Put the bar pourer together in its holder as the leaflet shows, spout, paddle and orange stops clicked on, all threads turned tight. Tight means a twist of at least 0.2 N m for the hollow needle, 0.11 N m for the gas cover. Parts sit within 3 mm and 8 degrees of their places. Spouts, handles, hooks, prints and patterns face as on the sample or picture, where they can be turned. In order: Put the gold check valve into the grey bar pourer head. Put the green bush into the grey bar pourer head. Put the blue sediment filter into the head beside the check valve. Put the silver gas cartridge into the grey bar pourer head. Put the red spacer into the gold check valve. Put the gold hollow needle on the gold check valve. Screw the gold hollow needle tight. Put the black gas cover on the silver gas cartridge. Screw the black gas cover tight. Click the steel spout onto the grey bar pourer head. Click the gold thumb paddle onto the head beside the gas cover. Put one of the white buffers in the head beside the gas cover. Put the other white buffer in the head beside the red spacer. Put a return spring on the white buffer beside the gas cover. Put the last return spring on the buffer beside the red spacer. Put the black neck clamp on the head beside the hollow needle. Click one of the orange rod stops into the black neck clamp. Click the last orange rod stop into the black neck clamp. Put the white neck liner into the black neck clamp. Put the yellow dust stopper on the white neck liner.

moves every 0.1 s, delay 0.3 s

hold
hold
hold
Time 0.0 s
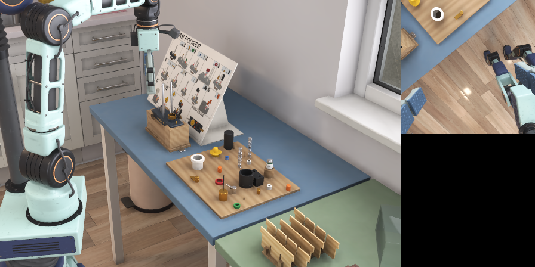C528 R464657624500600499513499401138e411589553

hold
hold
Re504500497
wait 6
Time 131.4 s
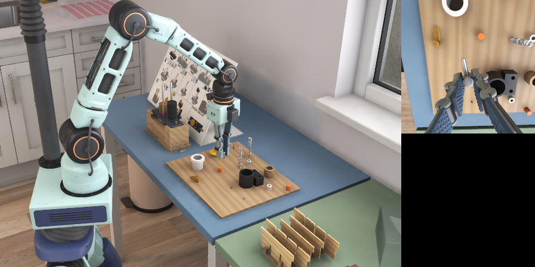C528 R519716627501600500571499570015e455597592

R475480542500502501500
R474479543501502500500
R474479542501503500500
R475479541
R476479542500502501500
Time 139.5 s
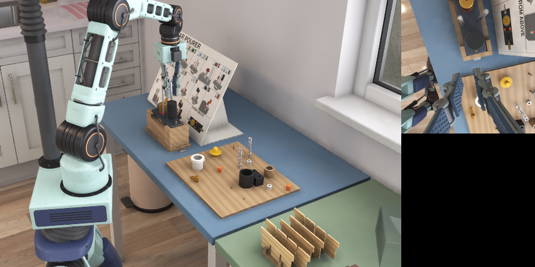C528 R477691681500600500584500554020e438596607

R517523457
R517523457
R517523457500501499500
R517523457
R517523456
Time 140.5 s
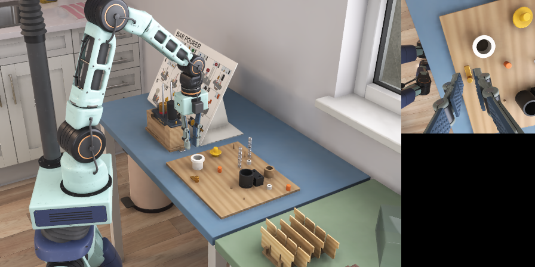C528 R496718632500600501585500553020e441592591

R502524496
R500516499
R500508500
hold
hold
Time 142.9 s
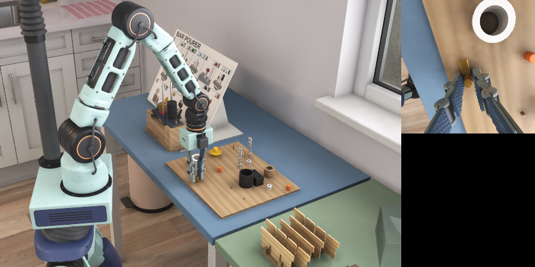C528 R499742626500600500585500552014e456600599

hold
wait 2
R500491500
R500482501500502500500
R498475505500507500500
R497474509500513500500
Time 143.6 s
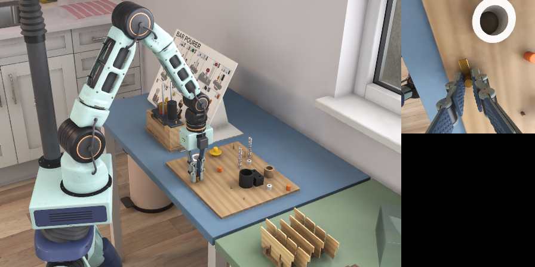C528 R499742626500600500585500552013e455599599

R496477512500516500500
R496483513500518501500
R497488513500518501500
R497490513500518500500
R496491513500519500500
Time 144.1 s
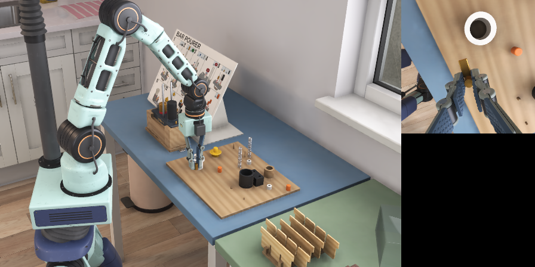C528 R498729630501600500594499534013e446595596

R496491513500519500500
R496492513501519500500
R496492513501518500500
R496492513500518501500
R496492513500519501500
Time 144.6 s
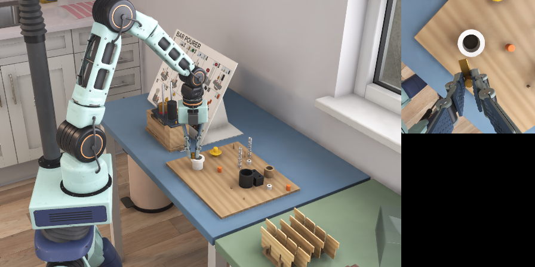C528 R496724638500600500600500499013e443595598

R496493514500519500500
R497492513500518500500
R497492513500518500500
R496492513501519500500
R496492513500519500500
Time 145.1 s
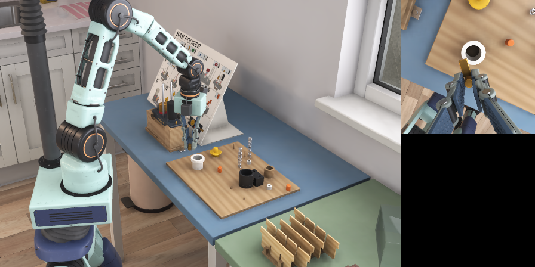C528 R493719645500600500593500464013e440595600

R496492513500519501500
R496492513500518501500e494501507
R496492513501518500500
R496492514500519500500
R497492513500519500500
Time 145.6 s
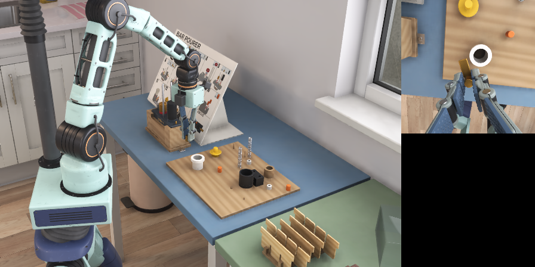C528 R492715652500600500575500433013e438595603

R497492513500519500500
R496492513500518500500
R496492513500518500500
R496492513500519501500
R496492513501519500500
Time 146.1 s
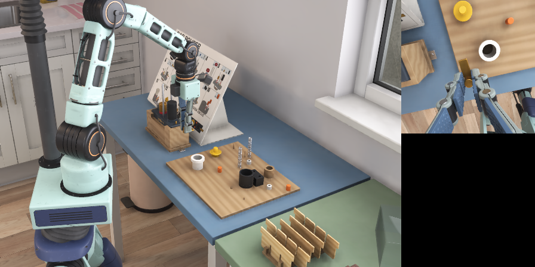C528 R489710659500600500547500412013e435595606

R496493513501518500500
R496492514500519500500
R496492513500519501500
R497492513500519500500
R497492513500519500500
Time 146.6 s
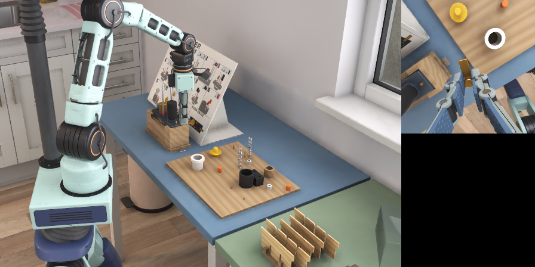C528 R487707666500600500517500401013e434596608

R496492513500518500500
R496492514500518500500
R496492513500519500500
R496492513501519500500
R496492513501518501500
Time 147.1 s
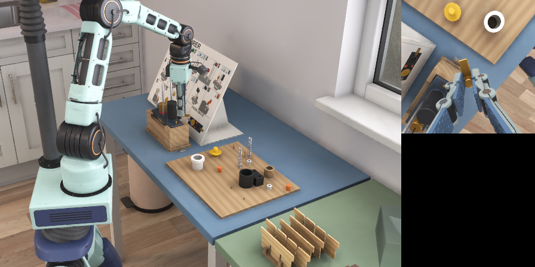C528 R485702673500600500481500402013e432597611

R497492513500518501500e495504510
R497493513500519500500
R496494513500518500500
R496495513500518500500
R497496512500517500500
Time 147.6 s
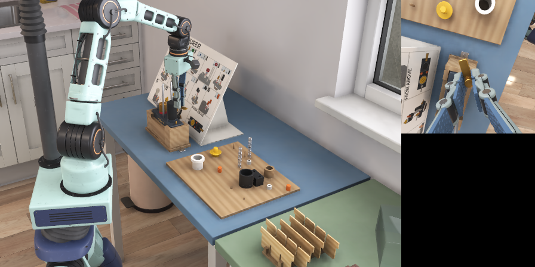C528 R483698680500600500448500415013e431599615

R498498508500511500500
hold
hold
hold
R498503505500508500500
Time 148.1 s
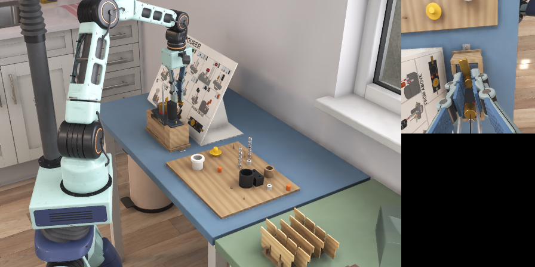C528 R481695687500600500424500435013e429601620

R497508510500515500500
R497519510500513500500
R498529507500509500500
R499534503
R499535501
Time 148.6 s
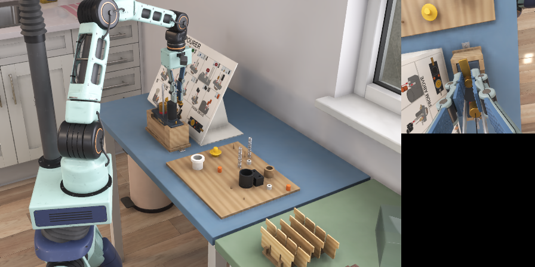C528 R481698689500600500416500446013e428603623

R500528500
R500518500
R500508500500501500500
R500502500
hold
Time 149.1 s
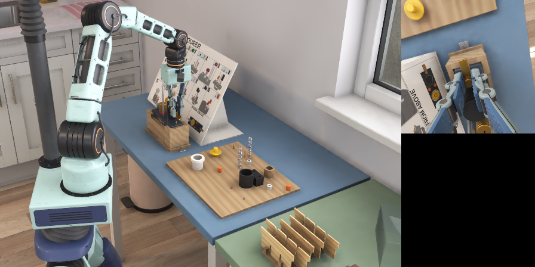C528 R480714690500600500413500450013e429607628

hold
R499501500
R499503500498500499500
R499504500497500498500
R500504501
R500505500
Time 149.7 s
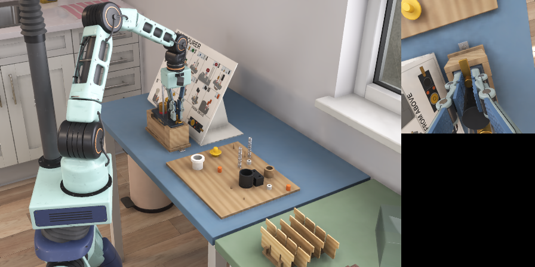C528 R480716690501600499413500451013e429608630

R500505499
R500505499
R500505500
R500505501
R500504501
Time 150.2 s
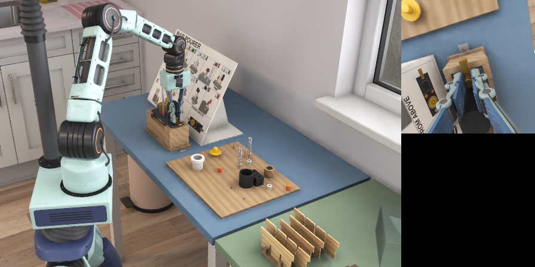C528 R480719690502600497413500451013e429609631

R500504500
R500506500
R500507500
hold
hold
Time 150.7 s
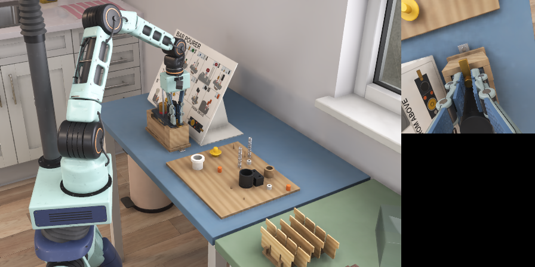C528 R480720690502600497413501451013e429610632

R500503501
R500500501499499500510
R500500500499499500505
R499500500500500500500
hold
R500499500
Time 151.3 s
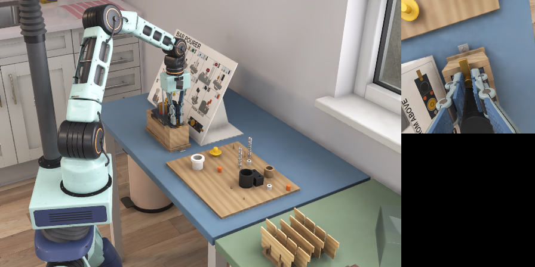C528 R480720690502600497413500451013e429610632

hold
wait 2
R500491501502500501500
R500481501504500502500
R500468499
R500460499
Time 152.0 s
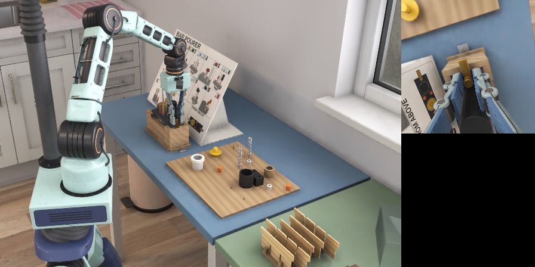C528 R480720690502600497413500451018e429610632

R502456499500499500500
R506459497499497500500e498493490
R515472492499494500500e502497494
R523486488500490500506
R533500483500487500500
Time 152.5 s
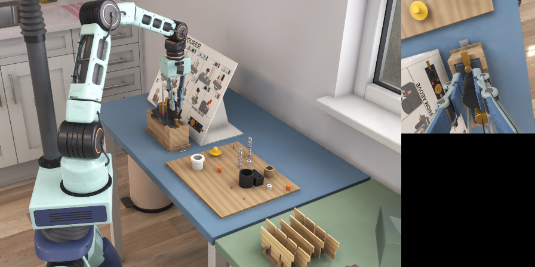C528 R480703690500600501413501450018e429604624

R539509479500484500500
R542515477500482500500
R543516476500481500500
R543516477500482499500
R544515477500482499500
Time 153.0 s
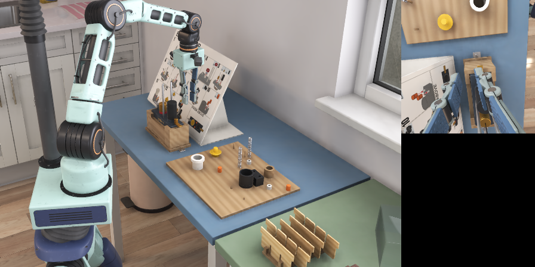C528 R497697682500600500428500431024e437604622

R544515477500481499500
R543515477500481499500
R542515477500482499500
R543516477500482499500
R542518478500482500500
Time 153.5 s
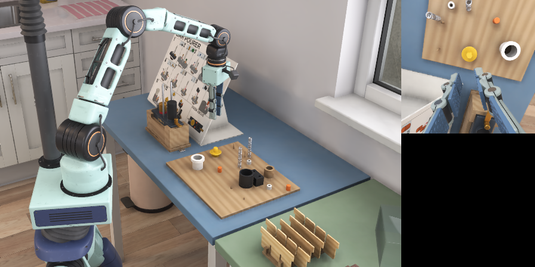C528 R521706669500600500456500410024e453610621

R538522480500483500500
R529530485501488499500
R519536490501492499500
R508538495500496499500
R503536499
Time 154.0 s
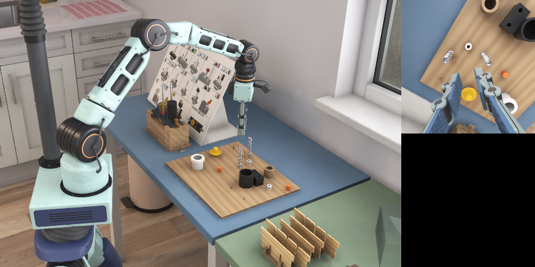C528 R541715658499600500485500401024e467617620

R500527501
R500517500
R500508500
hold
hold
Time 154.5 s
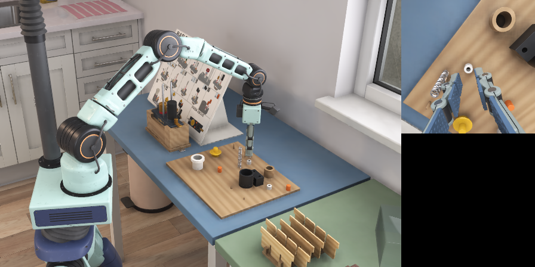C528 R546734655500600500493500400024e474626622

hold
R500504499
R500509499
R500512499
R500512499
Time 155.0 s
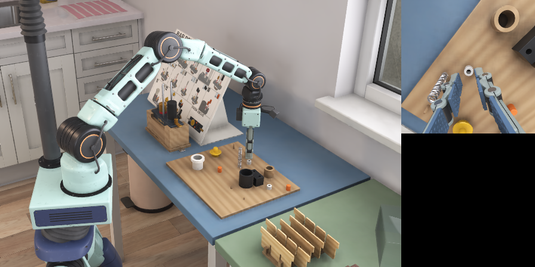C528 R546736655500600500492500400024e474626622

R500510500
R500508500
R500505500
hold
hold
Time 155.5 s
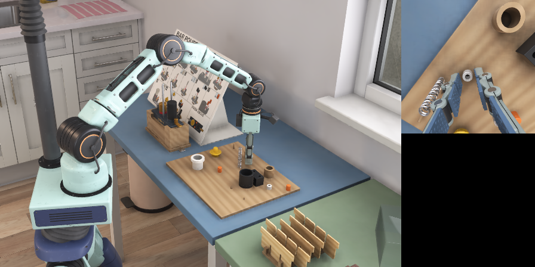C528 R546742655500600500492500400024e475628623

R500500501500500500486
hold
R500500500
hold
hold
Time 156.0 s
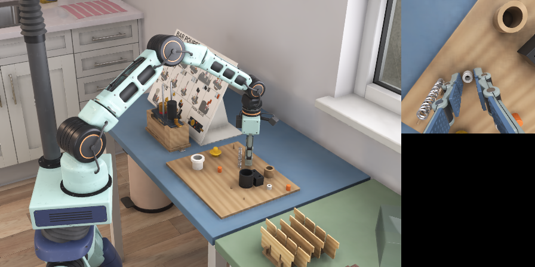C528 R546743655500600500492500400018e476629623

R500500500500500500494
hold
hold
R500492500
R500483500e494493500
R500471500e491489498
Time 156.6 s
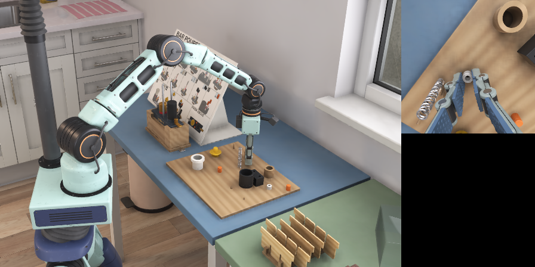C528 R546743655500600500492500400015e476629623

R499462500
R497456501
R493457504
R484461510500499500500
R476467515499498500500
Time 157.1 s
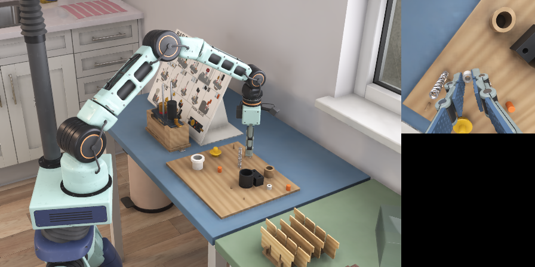C528 R546728655500600500492500400015e471622621

R467473520499498501500
R462478523500498501500
R460480524500498501500
R460480524500498501500
R461480525500497500500
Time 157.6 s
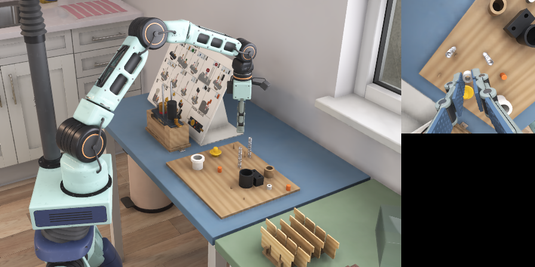C528 R533710663500600500495500400015e459612619

R461480524500497500500
R460480524500498501500
R460480524500498501500
R461480525500497501500
R460479525
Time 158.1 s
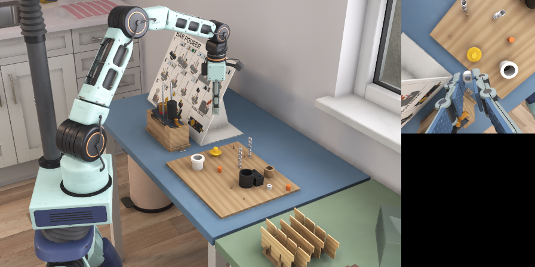C528 R514700675501600500499500400015e449606619

R460479524500498500500
R460479524500498500500e482497505
R460480524500497500500
R462481524
R464483523500498501500
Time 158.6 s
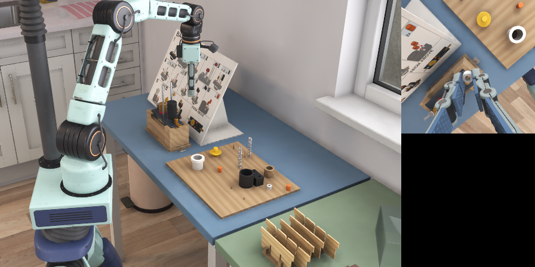C528 R492688688500600500503500400015e439603618

R468487520500498501500
R475497516
R481506511500499501500
R490511506
R497512502
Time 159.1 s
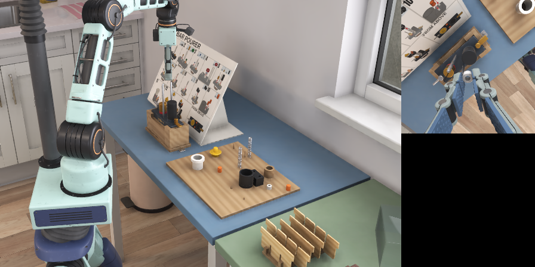C528 R470678701500600500507500400015e430603622

R500508501
hold
hold
hold
R501503500
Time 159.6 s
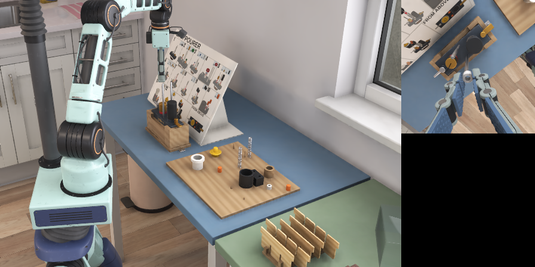C528 R466683704500600500508500400015e430604624

R501507502
R501509502
R500510501
R500512500
R500516500
R500522500
